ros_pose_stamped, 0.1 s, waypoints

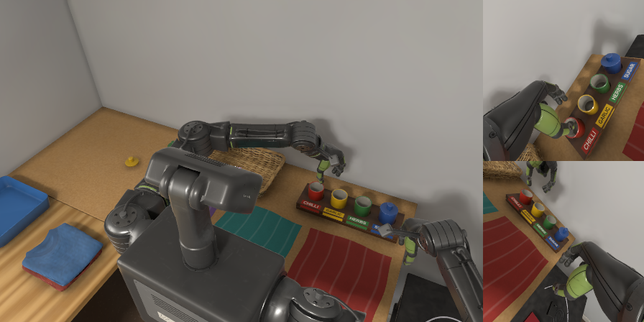R 397 -340 139, 0 0 -100, 96 29 0, 43, tips 15 18 124, 24 76 126, 6 76 125, -10 40 66, -22 39 59. L 569 -70 136, 0 0 -100, -90 43 0, 46, tips 15 -18 124, 24 -79 125, 7 -79 125, -10 -40 65, -21 -39 59. Base. Camera -291 -307 971, 63 41 -66, 51 -86 -5
right_pose: {position: {x: 0.3969, y: -0.3405, z: 0.1393}, orientation: {x: 0.597, y: 0.802, z: 0.003, w: 0.000}}
right_gripper: {position: 0.0431}
right_thumb: {thumb_x: 0.0147, thumb_y: 0.0178, thumb_z: 0.1243}
right_index: {index_x: 0.0239, index_y: 0.0758, index_z: 0.1256}
right_middle: {middle_x: 0.0059, middle_y: 0.0758, middle_z: 0.1255}
right_ring: {ring_x: -0.0096, ring_y: 0.0402, ring_z: 0.0662}
right_little: {little_x: -0.0215, little_y: 0.0390, little_z: 0.0594}
left_pose: {position: {x: 0.5691, y: -0.0702, z: 0.1357}, orientation: {x: -0.535, y: 0.845, z: -0.002, w: 0.000}}
left_gripper: {position: 0.0458}
left_thumb: {thumb_x: 0.0153, thumb_y: -0.0179, thumb_z: 0.1245}
left_index: {index_x: 0.0239, index_y: -0.0788, index_z: 0.1254}
left_middle: {middle_x: 0.0066, middle_y: -0.0786, middle_z: 0.1253}
left_ring: {ring_x: -0.0097, ring_y: -0.0403, ring_z: 0.0649}
left_little: {little_x: -0.0215, little_y: -0.0389, little_z: 0.0588}
base: {forward: 0.0000, left: 0.0000, turn_left: 0.000}

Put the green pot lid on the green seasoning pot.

right_pose: {position: {x: 0.3970, y: -0.3410, z: 0.1395}, orientation: {x: 0.598, y: 0.802, z: 0.002, w: 0.002}}
right_gripper: {position: 0.0433}
right_thumb: {thumb_x: 0.0148, thumb_y: 0.0169, thumb_z: 0.1243}
right_index: {index_x: 0.0238, index_y: 0.0762, index_z: 0.1256}
right_middle: {middle_x: 0.0058, middle_y: 0.0750, middle_z: 0.1254}
right_ring: {ring_x: -0.0096, ring_y: 0.0410, ring_z: 0.0656}
right_little: {little_x: -0.0214, little_y: 0.0391, little_z: 0.0594}
left_pose: {position: {x: 0.5650, y: 0.0438, z: 0.1379}, orientation: {x: -0.589, y: 0.808, z: 0.001, w: 0.000}}
left_gripper: {position: 0.0483}
left_thumb: {thumb_x: 0.0152, thumb_y: -0.0157, thumb_z: 0.1244}
left_index: {index_x: 0.0233, index_y: -0.0787, index_z: 0.1253}
left_middle: {middle_x: 0.0066, middle_y: -0.0785, middle_z: 0.1253}
left_ring: {ring_x: -0.0097, ring_y: -0.0405, ring_z: 0.0657}
left_little: {little_x: -0.0215, little_y: -0.0393, little_z: 0.0598}
base: {forward: -0.0005, left: -0.0003, turn_left: 0.000}
